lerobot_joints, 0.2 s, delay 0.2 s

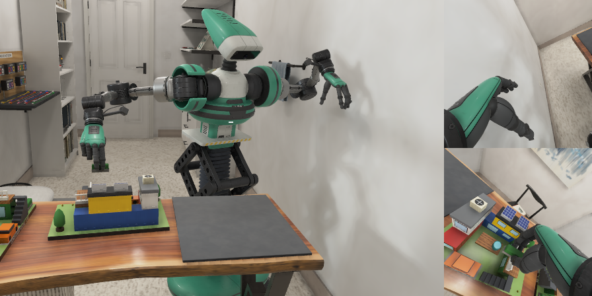R joints 107 143 -98 112 90 -56 -13, 204 -628 935, 0 2 -100, 94 -33 -1, 11, tips 15 33 124, 24 59 125, 6 59 126, -10 43 56, -22 41 51. L joints -37 80 80 136 89 -90 36, 360 328 1126, 0 -1 -100, -100 1 0, 96, tips 15 12 123, 21 -106 124, 4 -106 125, -13 -107 122, -28 -104 102. Torso joints 250. Base. Camera 1434 -1003 1336, -79 56 -25, 57 82 5
{"right_j1.pos": 107.4, "right_j2.pos": 143.0, "right_j3.pos": -97.9, "right_j4.pos": 112.3, "right_j5.pos": 90.2, "right_j6.pos": -56.3, "right_j7.pos": -12.9, "right_grip.pos": 12, "right_thumb_x.pos": 14.9, "right_thumb_y.pos": 32.9, "right_thumb_z.pos": 123.9, "right_index_x.pos": 24.2, "right_index_y.pos": 59.0, "right_index_z.pos": 125.5, "right_middle_x.pos": 6.4, "right_middle_y.pos": 59.4, "right_middle_z.pos": 125.5, "right_ring_x.pos": -10.1, "right_ring_y.pos": 43.4, "right_ring_z.pos": 55.6, "right_little_x.pos": -21.7, "right_little_y.pos": 41.4, "right_little_z.pos": 51.0, "left_j1.pos": -37.2, "left_j2.pos": 79.6, "left_j3.pos": 80.4, "left_j4.pos": 136.1, "left_j5.pos": 88.8, "left_j6.pos": -90.1, "left_j7.pos": 35.6, "left_grip.pos": 100, "left_thumb_x.pos": 15.0, "left_thumb_y.pos": 12.0, "left_thumb_z.pos": 123.1, "left_index_x.pos": 21.1, "left_index_y.pos": -105.7, "left_index_z.pos": 124.2, "left_middle_x.pos": 4.0, "left_middle_y.pos": -106.2, "left_middle_z.pos": 125.3, "left_ring_x.pos": -12.6, "left_ring_y.pos": -106.9, "left_ring_z.pos": 121.5, "left_little_x.pos": -28.1, "left_little_y.pos": -104.4, "left_little_z.pos": 102.2, "t1.pos": 249.8, "forward.pos": 0.0, "left.pos": 0.0, "turn_left.pos": 0.0}

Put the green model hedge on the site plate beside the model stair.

{"right_j1.pos": 112.5, "right_j2.pos": 144.4, "right_j3.pos": -101.6, "right_j4.pos": 96.1, "right_j5.pos": 97.2, "right_j6.pos": -57.6, "right_j7.pos": -33.9, "right_grip.pos": 0, "right_thumb_x.pos": 16.1, "right_thumb_y.pos": 45.9, "right_thumb_z.pos": 119.9, "right_index_x.pos": 22.9, "right_index_y.pos": 52.1, "right_index_z.pos": 123.3, "right_middle_x.pos": 6.1, "right_middle_y.pos": 53.2, "right_middle_z.pos": 122.5, "right_ring_x.pos": -10.2, "right_ring_y.pos": 43.7, "right_ring_z.pos": 55.3, "right_little_x.pos": -21.3, "right_little_y.pos": 41.4, "right_little_z.pos": 51.1, "left_j1.pos": -37.2, "left_j2.pos": 79.7, "left_j3.pos": 80.4, "left_j4.pos": 136.1, "left_j5.pos": 88.8, "left_j6.pos": -90.1, "left_j7.pos": 35.7, "left_grip.pos": 100, "left_thumb_x.pos": 15.0, "left_thumb_y.pos": 12.0, "left_thumb_z.pos": 123.1, "left_index_x.pos": 21.1, "left_index_y.pos": -105.7, "left_index_z.pos": 124.2, "left_middle_x.pos": 4.0, "left_middle_y.pos": -106.2, "left_middle_z.pos": 125.3, "left_ring_x.pos": -12.6, "left_ring_y.pos": -106.9, "left_ring_z.pos": 121.5, "left_little_x.pos": -28.2, "left_little_y.pos": -104.4, "left_little_z.pos": 102.2, "t1.pos": 249.5, "forward.pos": -0.1, "left.pos": 0.1, "turn_left.pos": 0.0}
